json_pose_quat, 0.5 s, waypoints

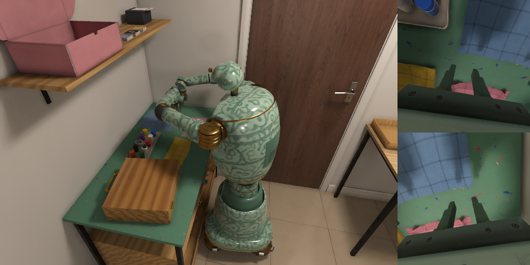R 651 -205 854, 8 2 -100, 35 -94 1, 36. L 577 -27 857, 8 3 -100, 36 -93 0, 36. Base. Camera -358 926 1750, 48 -64 -60, -81 -59 -2
{"right": {"position": [0.651, -0.205, 0.854], "rotation": [0.003, -0.983, -0.178, -0.043], "gripper": 0.036}, "left": {"position": [0.577, -0.027, 0.857], "rotation": [0.006, -0.983, -0.181, -0.040], "gripper": 0.036}, "base": [0.000, 0.000, 0.000]}

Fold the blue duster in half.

{"right": {"position": [0.675, -0.202, 0.856], "rotation": [0.005, -0.983, -0.178, -0.048], "gripper": 0.033}, "left": {"position": [0.599, -0.024, 0.860], "rotation": [0.005, -0.982, -0.181, -0.049], "gripper": 0.033}}
